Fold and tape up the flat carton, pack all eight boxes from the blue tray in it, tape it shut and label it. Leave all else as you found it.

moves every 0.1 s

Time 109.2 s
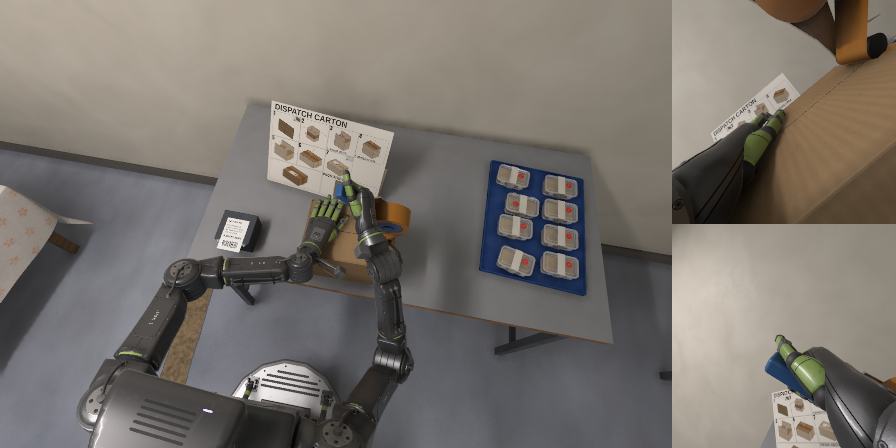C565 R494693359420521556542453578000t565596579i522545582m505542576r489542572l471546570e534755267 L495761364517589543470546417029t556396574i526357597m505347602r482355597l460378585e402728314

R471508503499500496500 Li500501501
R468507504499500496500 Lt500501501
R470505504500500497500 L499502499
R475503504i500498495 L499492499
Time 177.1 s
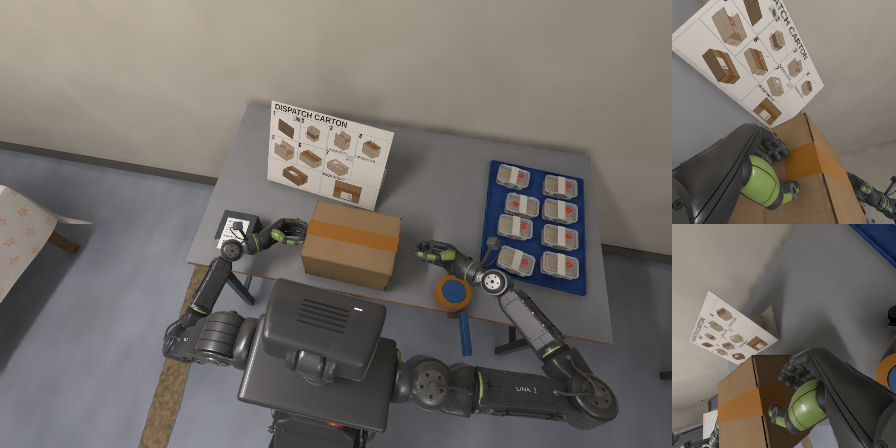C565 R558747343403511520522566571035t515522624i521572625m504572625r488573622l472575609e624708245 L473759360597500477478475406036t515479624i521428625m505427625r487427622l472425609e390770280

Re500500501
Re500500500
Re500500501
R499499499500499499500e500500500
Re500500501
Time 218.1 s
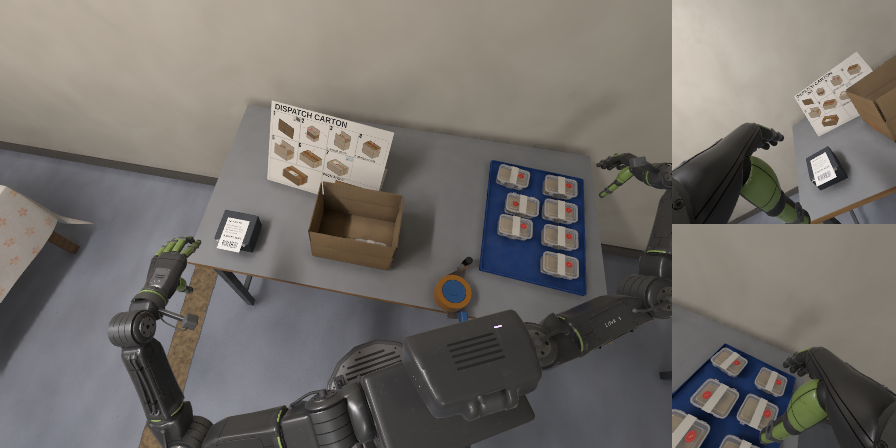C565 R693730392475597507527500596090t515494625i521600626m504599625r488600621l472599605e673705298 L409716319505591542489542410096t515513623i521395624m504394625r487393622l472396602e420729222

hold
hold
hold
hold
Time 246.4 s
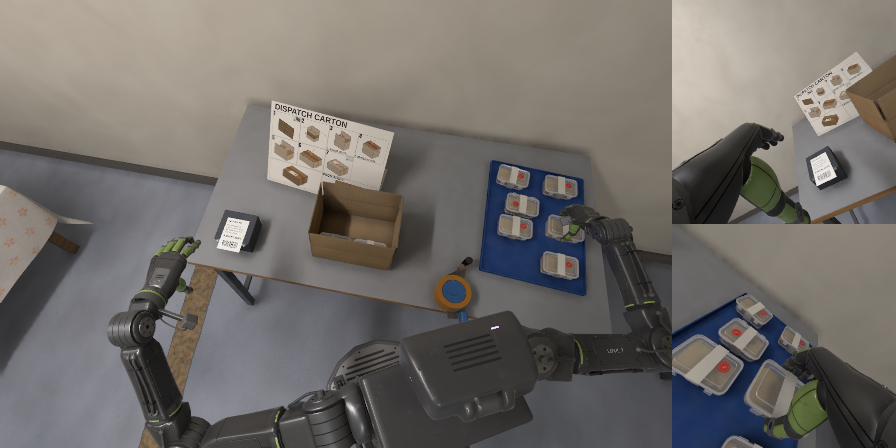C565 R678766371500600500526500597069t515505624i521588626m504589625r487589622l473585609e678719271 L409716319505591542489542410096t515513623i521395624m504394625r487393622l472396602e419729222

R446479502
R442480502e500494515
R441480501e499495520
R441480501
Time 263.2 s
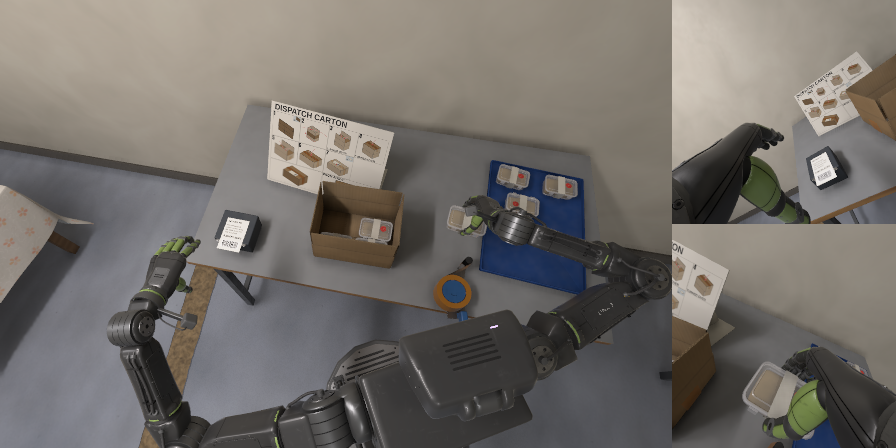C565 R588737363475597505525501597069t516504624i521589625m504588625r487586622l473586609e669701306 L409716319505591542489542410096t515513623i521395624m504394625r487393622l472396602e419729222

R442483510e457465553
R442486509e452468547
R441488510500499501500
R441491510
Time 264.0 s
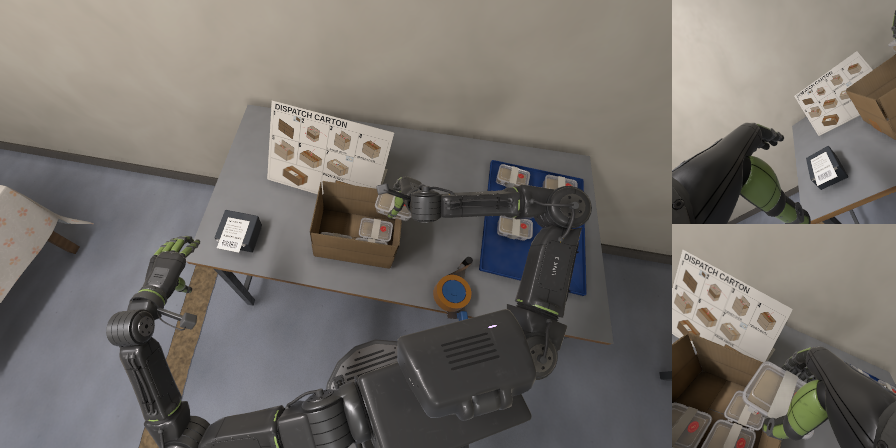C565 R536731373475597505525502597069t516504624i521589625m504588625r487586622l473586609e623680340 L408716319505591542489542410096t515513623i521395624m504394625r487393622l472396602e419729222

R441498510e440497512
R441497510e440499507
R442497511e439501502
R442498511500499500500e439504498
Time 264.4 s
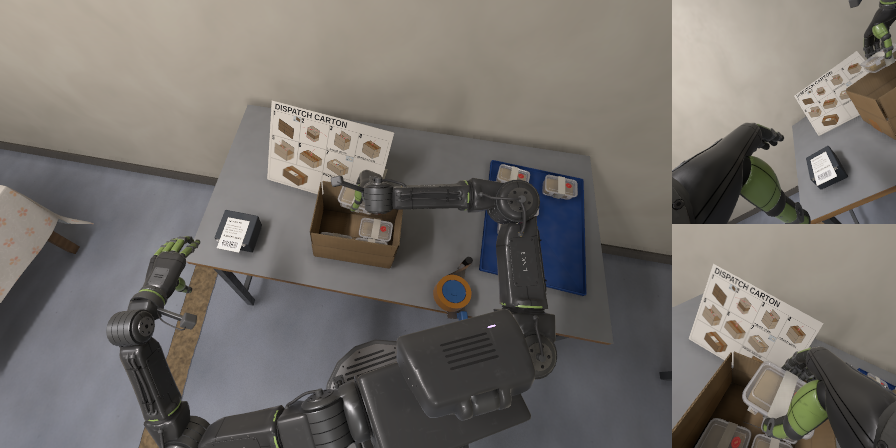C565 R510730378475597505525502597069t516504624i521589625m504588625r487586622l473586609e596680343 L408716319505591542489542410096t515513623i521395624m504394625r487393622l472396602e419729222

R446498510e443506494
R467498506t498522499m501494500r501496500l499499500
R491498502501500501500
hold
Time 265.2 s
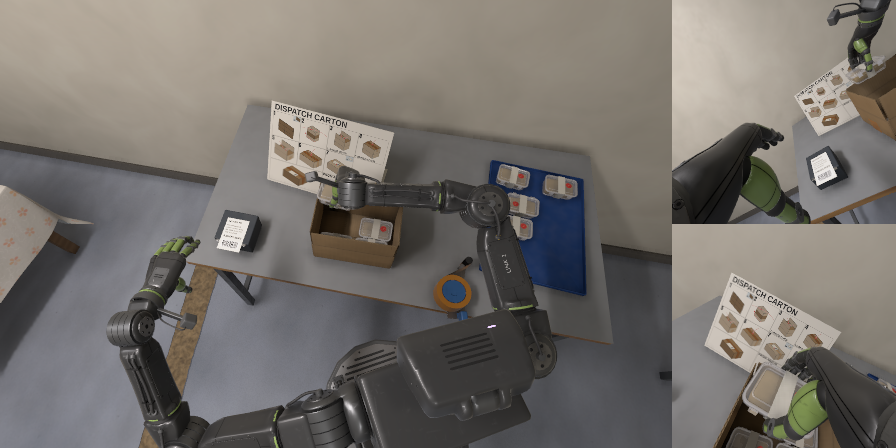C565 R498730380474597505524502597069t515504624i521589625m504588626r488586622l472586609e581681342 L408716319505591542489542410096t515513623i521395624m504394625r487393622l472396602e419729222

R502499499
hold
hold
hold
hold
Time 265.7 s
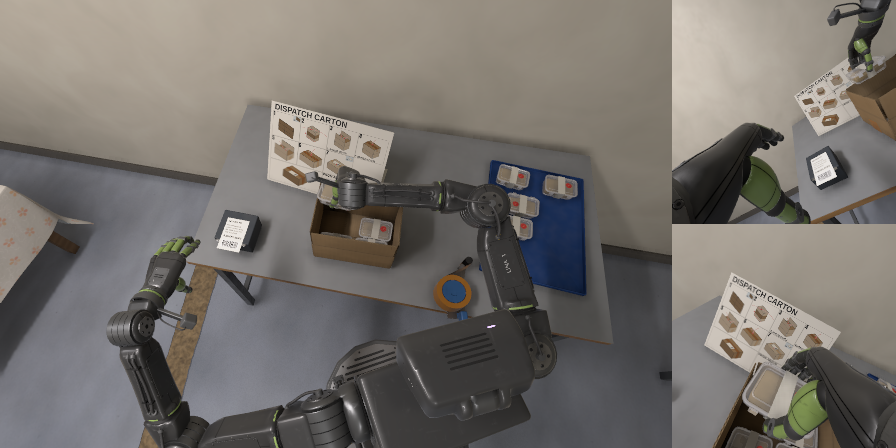C565 R498730380474597505524502597069t515504624i521589625m504588626r488586622l472586609e581681342 L408716319505591542489542410096t515513623i521395624m504394625r487393622l472396602e419729222

hold
Rt500523499i499488500m500494499r500497500l501499501
hold
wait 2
R502520500
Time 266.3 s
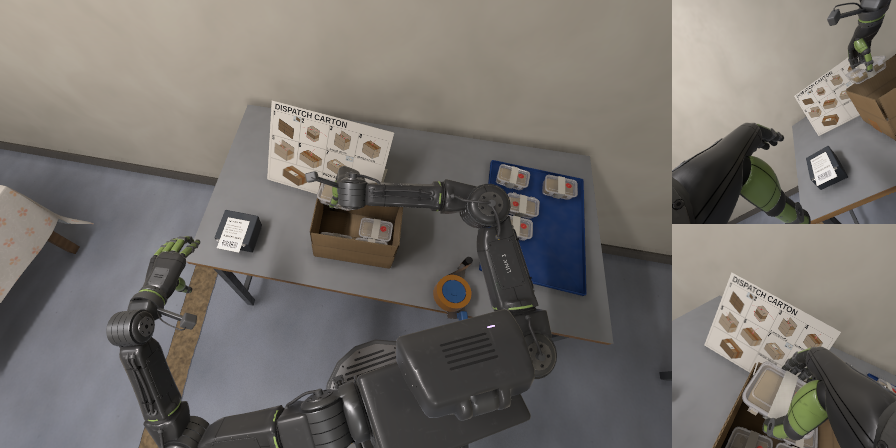C565 R498730380474597505524502597069t515504624i520589625m504588625r487587622l473587609e581681342 L408716319505591542489542410096t515513623i521395624m504394625r487393622l472396602e419729222

R502542500
R502552501500499500500e498525507
R503550501e497524505
R503549501500499500500e497525504
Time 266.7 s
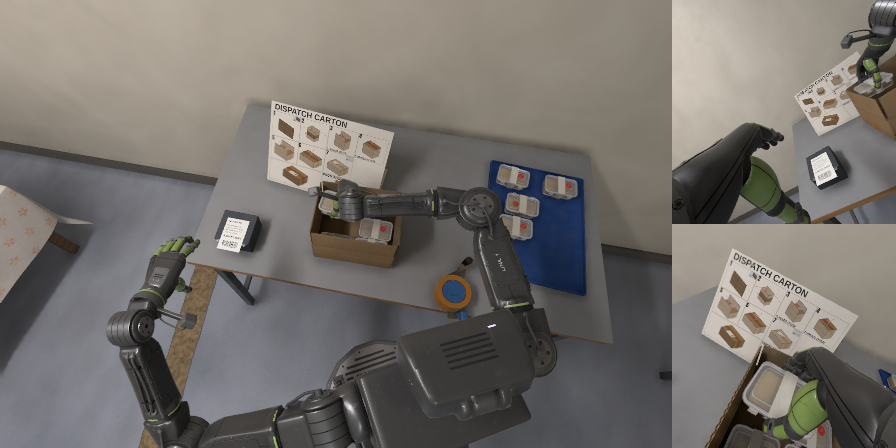C565 R498750381474597504523502597069t515504624i520589625m504588625r487587622l473587609e581691344 L408716319505591542489542410096t515513623i521395624m504394625r487393622l472396602e419729222

R503548500500499500500e496526503
R502541503e495523502
R503536505e495523501
R503528505e497518500
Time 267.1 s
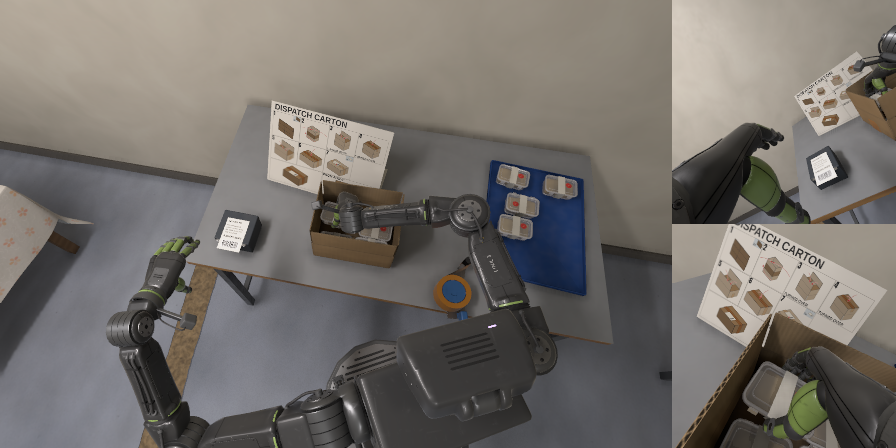C565 R499769382474597504522502597069t515504624i520589625m504588625r487587622l473587609e580701346 L408716319505591542489542410096t515513623i521395624m504394625r487393622l472396602e419728222

R503524502
R501517501
R501516500t501517500i500491501m500495500l500499500
R501511499t500506500i500497500m500498500r500499500l500499500
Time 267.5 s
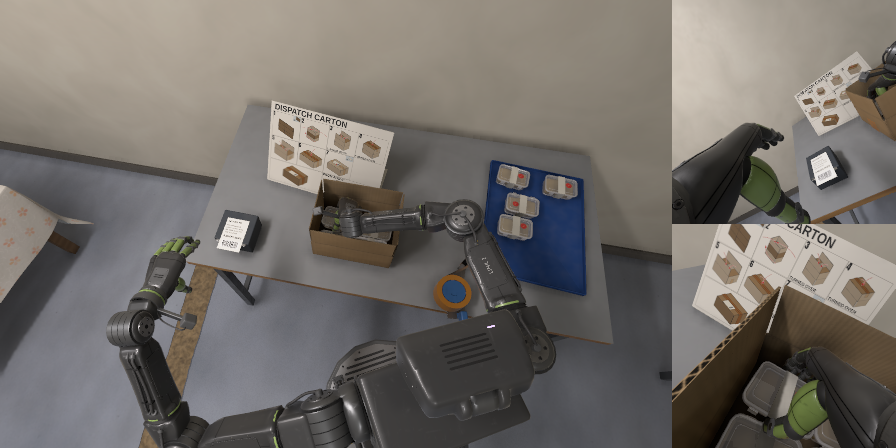C565 R499779383475597504522502597069t515504624i520589626m504588625r487587622l473586609e578707345 L408716319505591542489542410096t515513623i521395624m504394625r487393622l472396602e419729222

R501506498t500499500i500501500m500501500r500501500l500501500
Rt500497500i500503500m500503500r500503500l500504499
R501500497t500495500i500505500m500505500r500505500l500503500
R501499497t500493500i500508500m500509500r500511500l500508497
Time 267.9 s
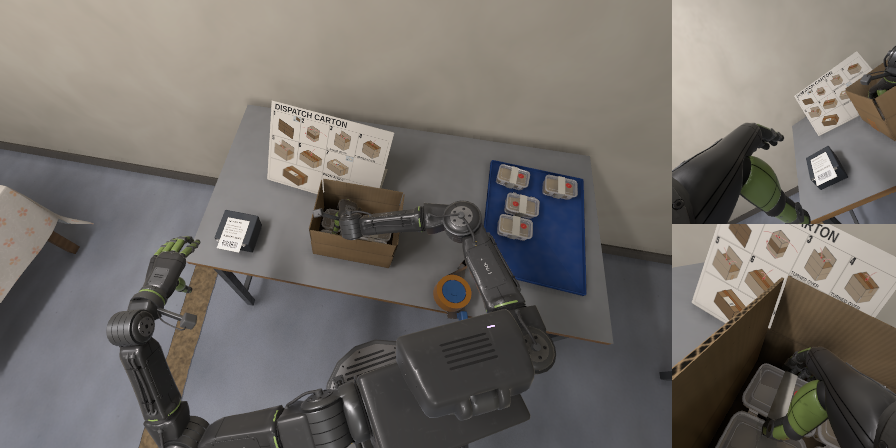C565 R499780383475597504522502597077t515501624i520593626m504591626r487590622l473590609e578709345 L408716319505591542489542410096t515513623i521395624m504394625r487393622l472396602e419729222

Rt500495500i500505500r500508500
R501498499t500498500m500504500l500506497
Ri500499500l500502499
hold
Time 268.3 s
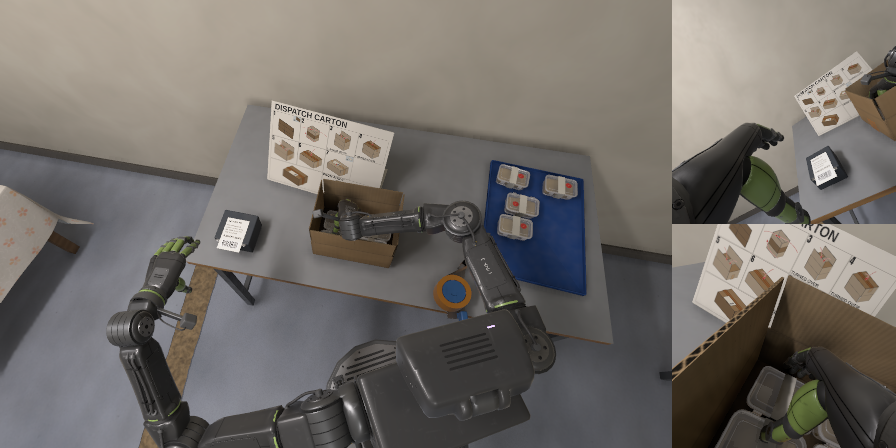C565 R499780382475597504523502597087t515496624i521597626m504598626r487598622l473597605e578709345 L408716319505591542489542410096t515513623i521395624m504394625r487393622l472396602e419729222

Rl500499501
hold
Rl499500500
Rm500500499l499501500
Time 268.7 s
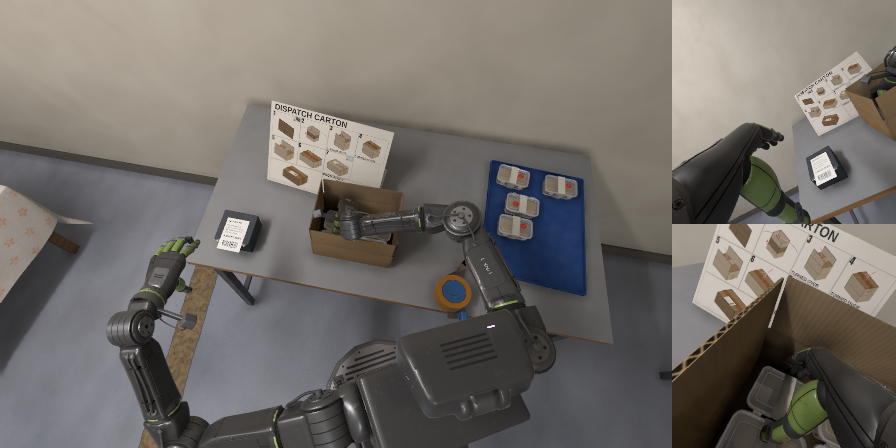C565 R499780382474597504523502597086t515496624i521597626m504598626r487598622l473596607e578709345 L408716319505591542489542410096t515513623i521395624m504394625r487393622l472396602e419729222

R502498499
hold
hold
hold
hold
hold
hold
Rm500500501
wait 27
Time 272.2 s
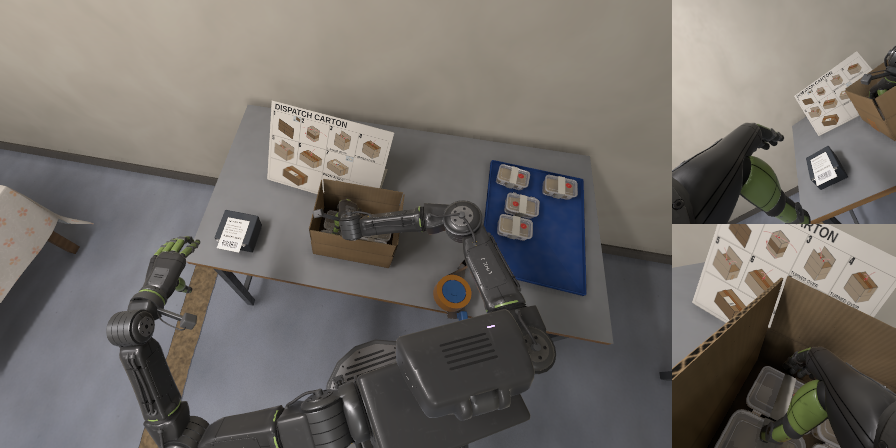C565 R499780382475597504523502597086t515496624i521597626m504597626r487598622l472598606e578708345 L408716319505591542489542410096t515513623i521395624m504394625r487393622l472396602e419729222

R501484498e500488500
R501467497e502478500
R500451497e504471499
R501445495e505471498
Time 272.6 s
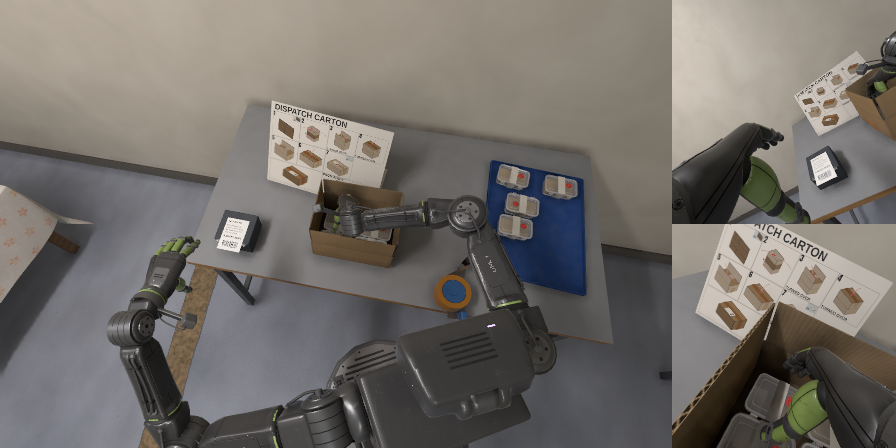C565 R499768381474597504523502597086t515496624i521597626m504597626r487598622l472598606e580700346 L409716319505591542489542410096t515513623i521395624m504394625r487393622l472396602e419729222

R500436496501500500500e504467497
R502438497t500498500i500502500m500502500r500502500l500502499e504467495
R512447499501500499500
R524459501500501499500t500499500
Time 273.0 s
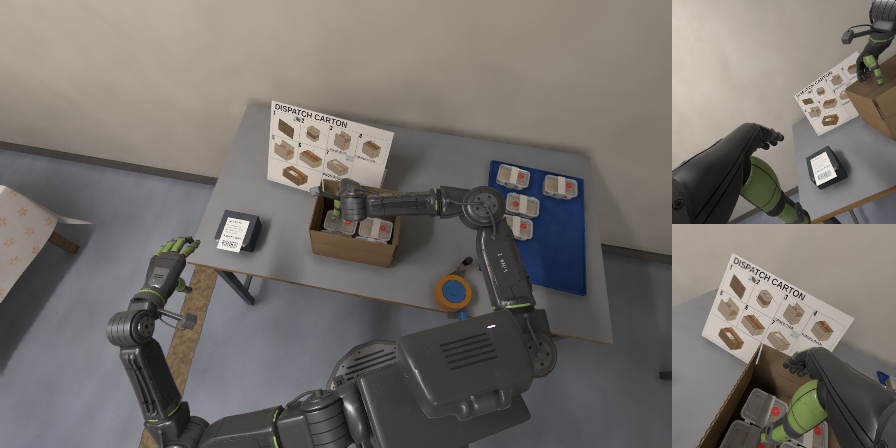C565 R500743380475597506523500597089t515494624i521599626m504598626r487599622l472599605e584687344 L408716319506591542489542410096t515513623i521395624m504394625r487393622l472396602e419729222

R540474506499502499500
R554488509499503498500
R562495511499503497500e549495500
R563496511499503497500e550495497
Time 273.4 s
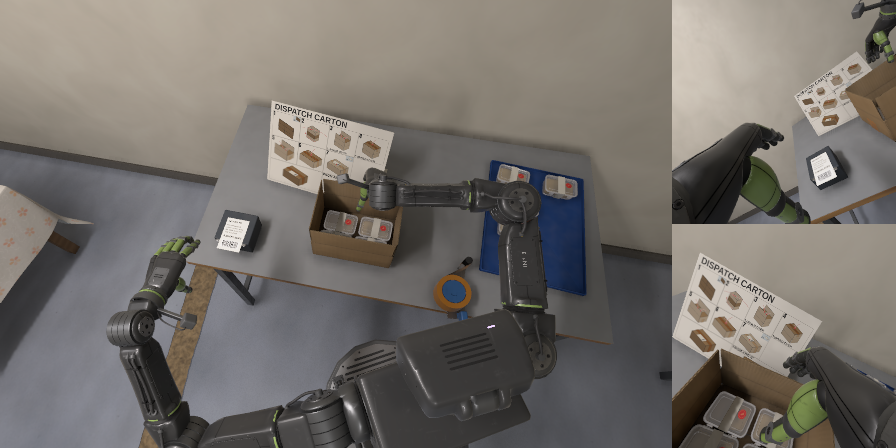C565 R521736384478597506527500596090t515494624i521599626m504599626r487600622l472600605e602683344 L409716319505591542489542410096t515513623i521395624m504394625r487393622l472396602e419729222

R563497510499503498500e550499494
R562497510499503498500e549502491
R563497511499503497500e547504488
R563497511499504497500e545504485
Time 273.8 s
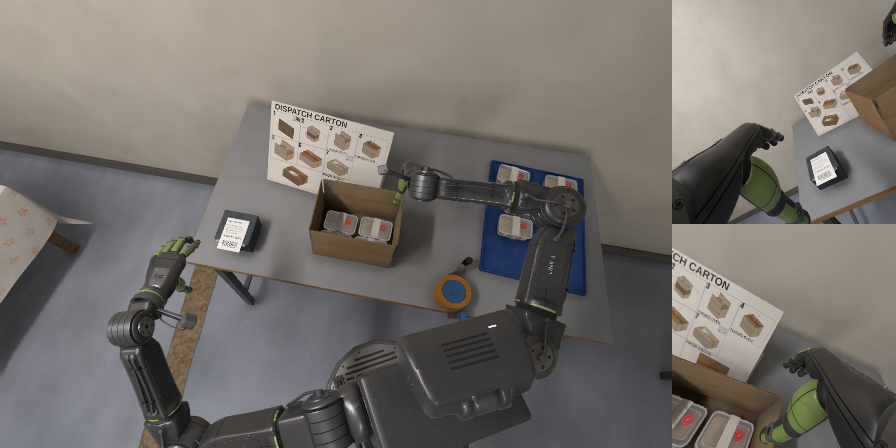C565 R549735389481598505531501595090t515494624i521599626m504599626r487600622l472600605e625683340 L408716319505591542489542410096t515513623i521395624m504394625r487393622l472396602e419729222

R563497511499504497500e543505483
R563497511498503497500e541507481
R563496511499503497500e539509480
R563497510499503497500e535510479
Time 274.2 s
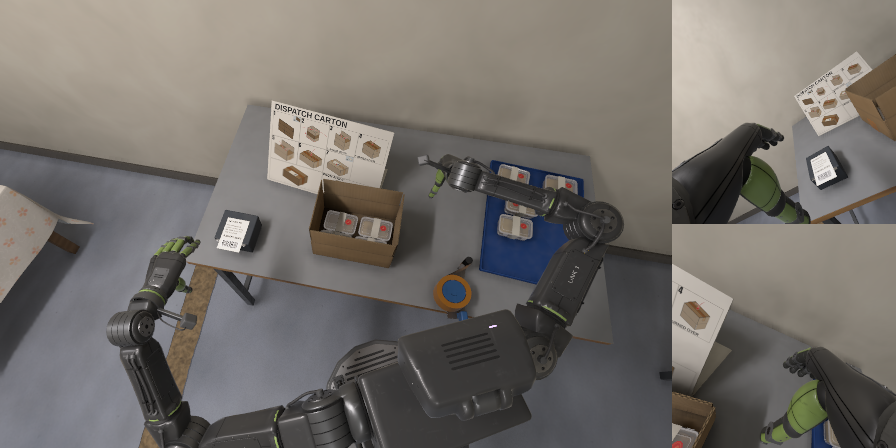C565 R576734393485599504536501593090t515494624i521599626m504599626r487600622l472600605e643686332 L409716319505591542489542410096t515513623i521395624m504394625r487393622l472396602e419729222

R562497511499504498500e532510478
R563497511499504498500e529511478
R563497511499503497500e525511479
R563497510499503497500e522510480
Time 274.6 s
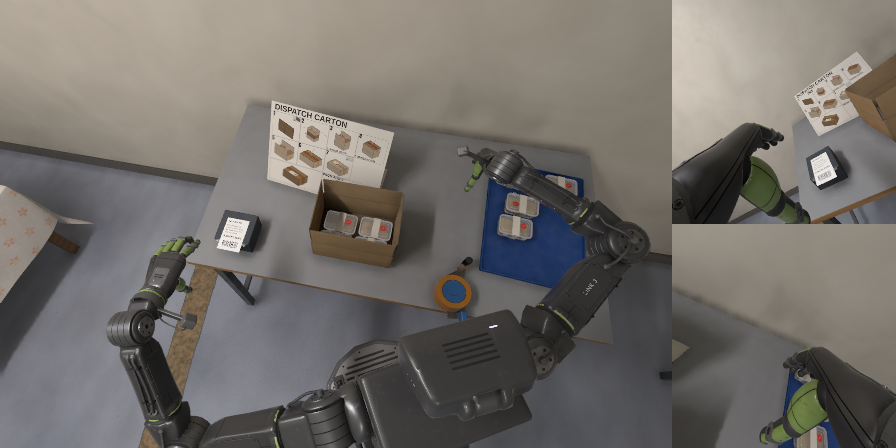C565 R603733398489599503540502591090t515494624i521599626m504599626r487600622l472600605e656691322 L409716319505591542489542410096t515513623i521395624m504394625r487393622l472396602e419729222

R562497510499504497500
R562496511500504497500
R562498511499503497500
R563497510499503497500
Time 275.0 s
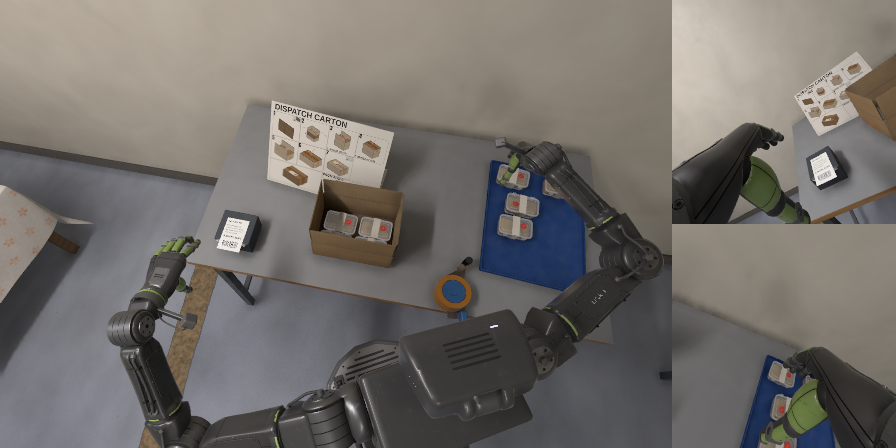C565 R630732403493600502545502589090t515494624i521599626m504599626r487600622l472600605e663695315 L409716319505591542489542410096t515513623i521395624m504394625r487393622l472396602e419729222

R563497510500504497500
R562496510500504498500
R562496511499503497500e500498499
R562497511499503497500e498496502
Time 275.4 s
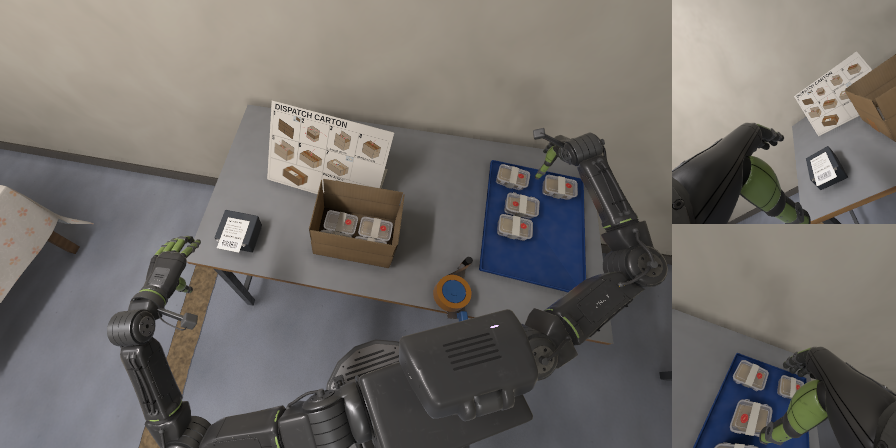C565 R658731408496600500549502587090t515494624i521599626m504599626r487600622l472600605e665697312 L409716319505591542489542410096t515513623i521395624m504394625r487393622l472396602e419729222

R561496510500504497500e495496507
R557497509500504497500e492495510
R536497506
hold
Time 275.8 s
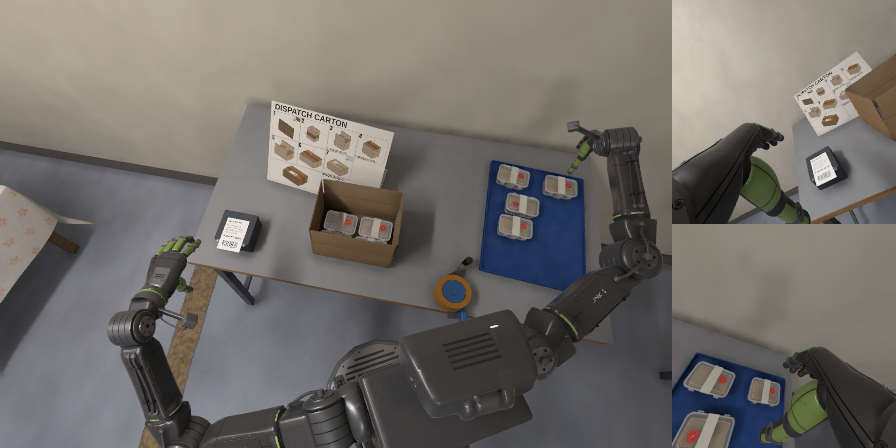C565 R681730412499600499553501585090t515494624i521599626m504599626r487600622l472600605e662695316 L409716319505591542489542410096t515513623i521395624m504394625r487393622l472396602e419729222

hold
hold
hold
hold
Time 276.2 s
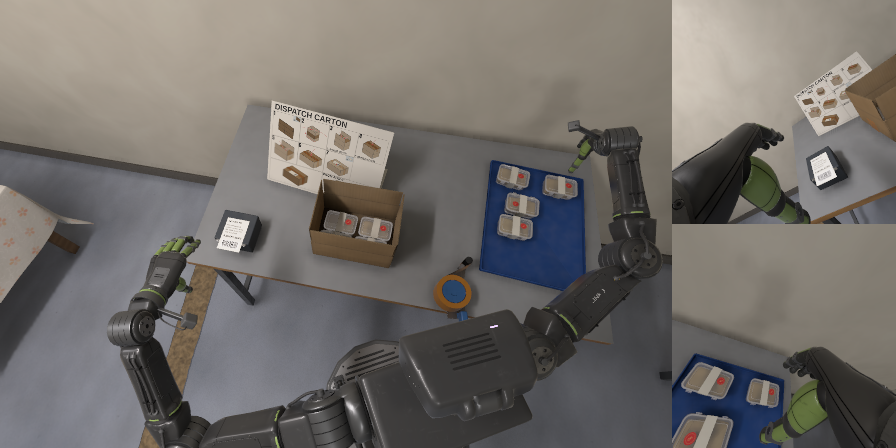C565 R681730412500600500553500585090t515494624i521599626m504599626r487600622l472600605e662695316 L409716319505591542489542410096t515513623i521395624m504394625r487393622l472396602e419729222

hold
R499499498
hold
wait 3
B499498504
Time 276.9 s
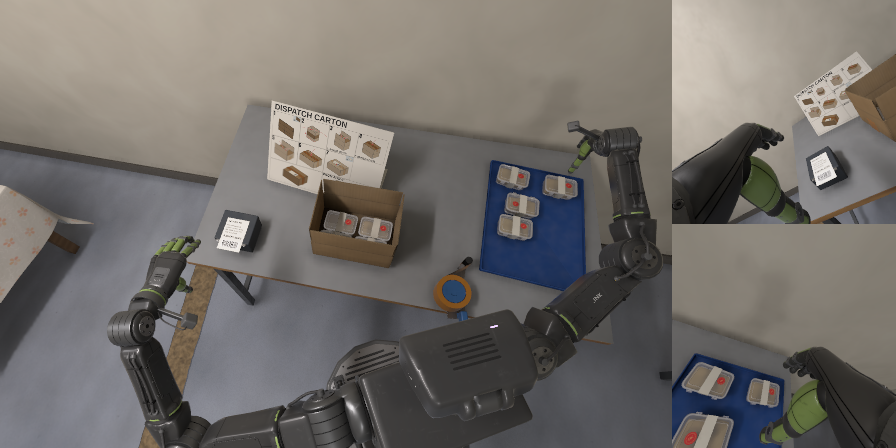C565 R680730412500600500553500585090t515494624i521599626m504599626r487600622l472600605e662695315 L409716319505591542489542410096t515513623i521395624m504394625r487393622l472396602e419729222

B495492517
B490484535
B486477549
B485474554
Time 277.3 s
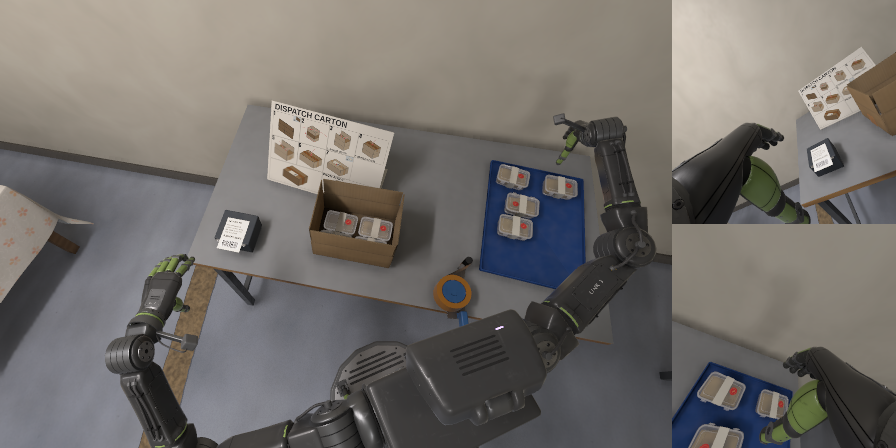C565 R670730421500600500545500589090t515494624i521599626m504599626r487600622l472600605e662695324 L408716304502591542498542409096t515513623i521395624m504394625r487393622l472396602e429729209

B486477548
B490484534
R496499501 B496493516
hold
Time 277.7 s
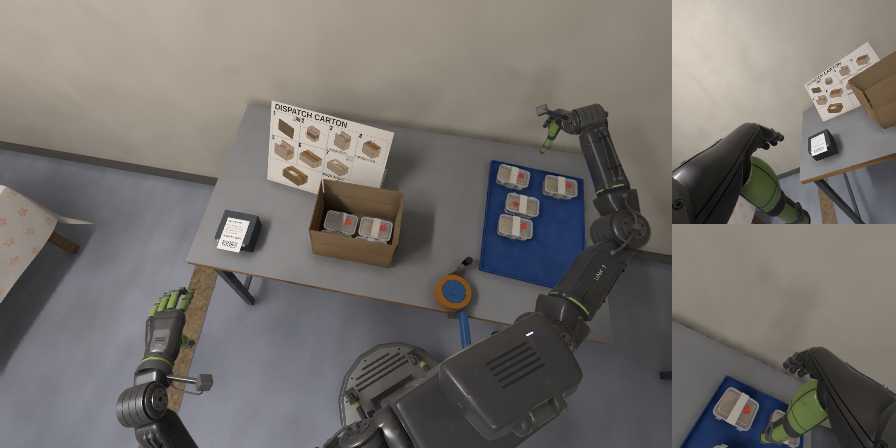C565 R661730431499600500536500593090t515494624i521599626m504599626r487600622l472600605e661695334 L413715287496591542507542410096t515513623i521395624m504394625r487393622l472396602e441729194

hold
hold
hold
hold
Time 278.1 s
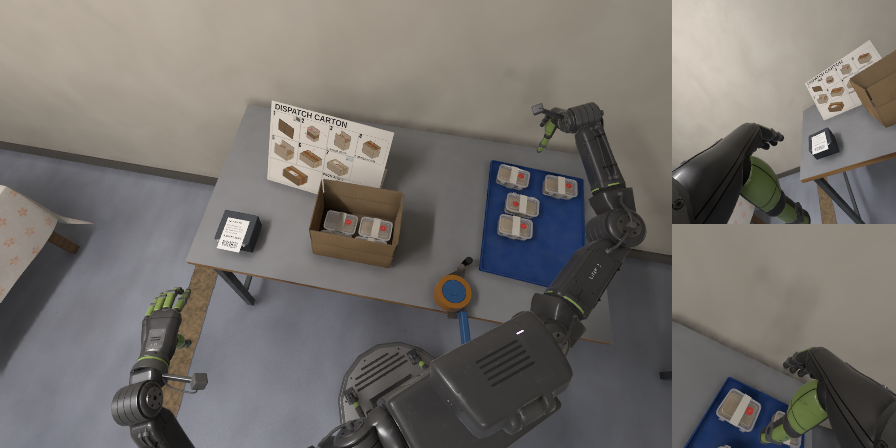C565 R659730432500600500536500593090t515494624i521599626m504599626r487600622l472600605e661695334 L411716288497591542507542410096t515513623i521395624m504394625r487393622l472396602e441729195

hold
hold
hold
hold
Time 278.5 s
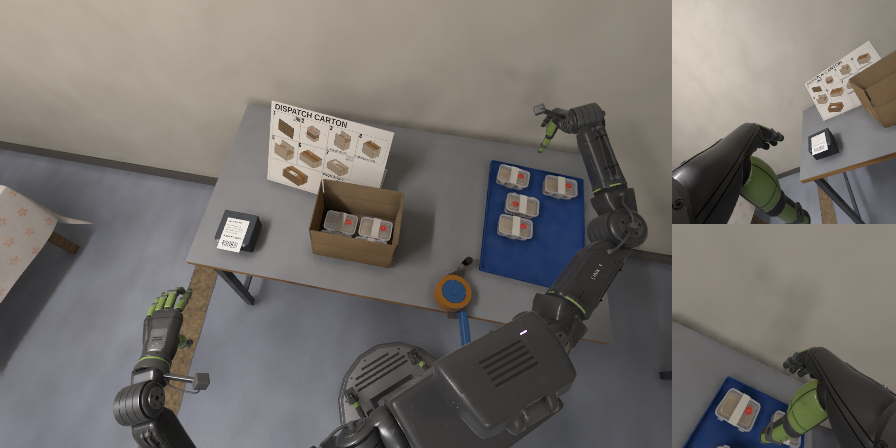C565 R660730431500600500536500593090t515494624i521599626m504599626r487600622l472600605e661695334 L412716288497591542507542410096t515513623i521395624m504394625r487393622l472396602e441729195

hold
hold
hold
hold
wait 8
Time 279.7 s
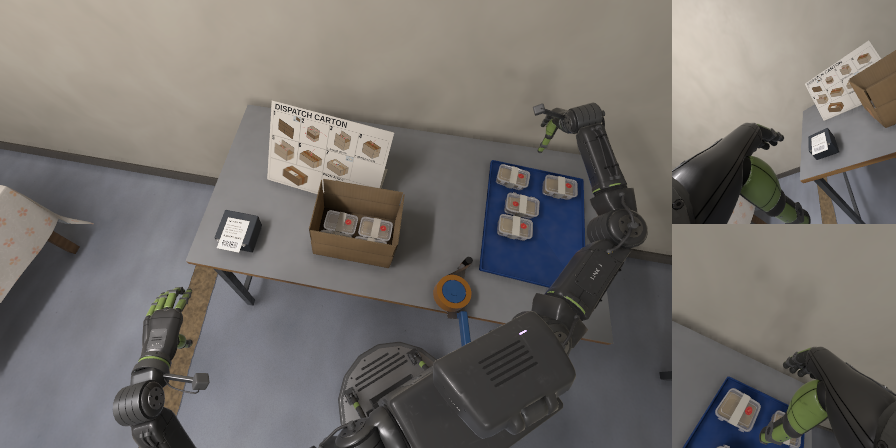C565 R660730431500600500536500593090t515494624i521599626m504599626r487600622l472600605e661695334 L412716288497591542507542410096t515513623i521395624m504394625r487393622l472396602e441729195

R500520499
R499541499
R500550499
R499549500
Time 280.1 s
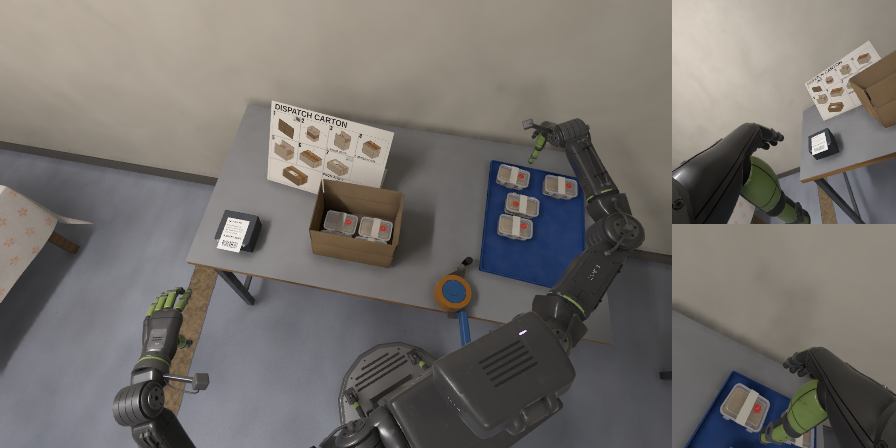C565 R659747432500600500536500593090t515494624i521599626m504599626r487600622l472600605e662700333 L412716288497591542507542410096t515513623i521395624m504394625r487393622l472396602e441729195

R499549500
R498549499
R498548499e495509505
R498547499e492508508
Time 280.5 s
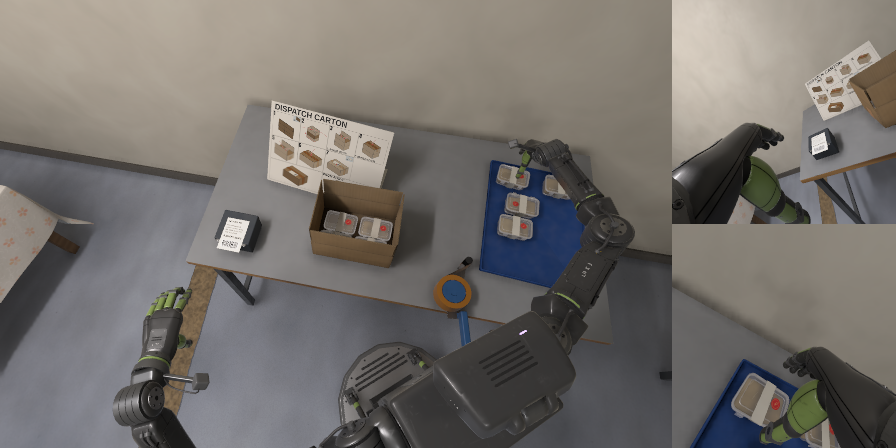C565 R658769432500600500536500593090t515494624i521599626m504599626r487600622l472600605e661705334 L412716288497591542507542410096t515513623i521395624m504394625r487393622l472396602e441729195

R499540500
R500533499
R500525499
R500520499t500506500i500495500m500495500r500495500l500497501
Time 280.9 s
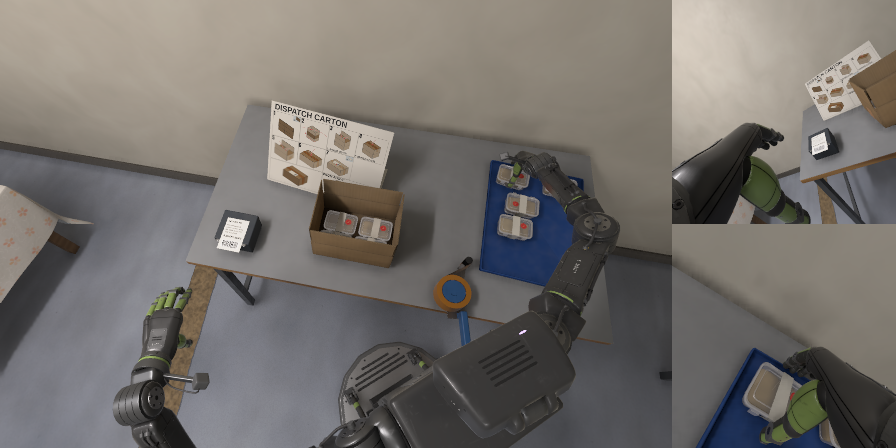C565 R658784432500600500536500593089t515495624i521599626m504599626r487600622l472600605e658709337 L412716288497591542507542410096t515513623i521395624m504394625r487393622l472396602e441729195

R500510499t500512500i500489500m500489500r500489500l501492504
R500502499t500512500i500490500m500489500r500489500l500493503
Rt500511500i501490500m500489500r500489500l500489503
Rt500503500i500501500m500501499r501500500l500496502
